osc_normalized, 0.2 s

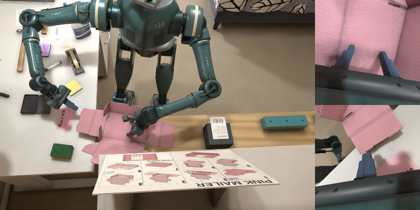R 422 -304 80, 15 66 -74, 93 -35 -13, 0. L 485 -16 68, -2 -43 -90, -100 6 0, 60. Base. Camera 909 65 1223, -44 3 -90, -10 99 8

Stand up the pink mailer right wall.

[-0.005, -0.012, -0.166, 0.035, 0.082, -0.171, 1.00, 0.000, 0.000, 0.000, 0.000, 0.000, 0.000, -0.09, 0.000, 0.000, 0.000]
